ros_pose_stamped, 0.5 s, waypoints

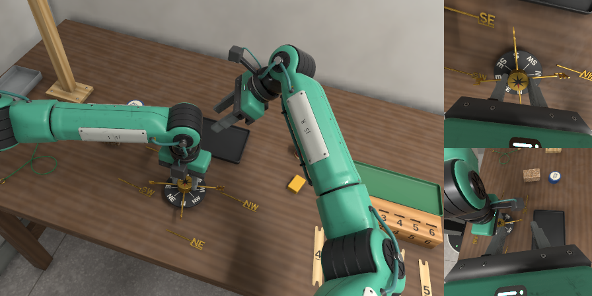R 679 -14 209, -20 61 -77, 95 31 0, 50. L 578 24 56, -1 1 -100, 7 -100 -1, 40. Camera 168 -187 782, 59 18 -78, 37 -92 7
right_pose: {position: {x: 0.6794, y: -0.0140, z: 0.2095}, orientation: {x: -0.553, y: -0.761, z: -0.198, w: 0.274}}
right_gripper: {position: 0.0501}
left_pose: {position: {x: 0.5781, y: 0.0237, z: 0.0558}, orientation: {x: -0.999, y: -0.035, z: 0.004, w: 0.004}}
left_gripper: {position: 0.0398}

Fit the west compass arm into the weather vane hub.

right_pose: {position: {x: 0.6797, y: -0.0139, z: 0.2094}, orientation: {x: -0.552, y: -0.762, z: -0.199, w: 0.273}}
left_pose: {position: {x: 0.5777, y: 0.0247, z: 0.0389}, orientation: {x: -0.999, y: -0.036, z: 0.003, w: 0.004}}
left_gripper: {position: 0.0000}
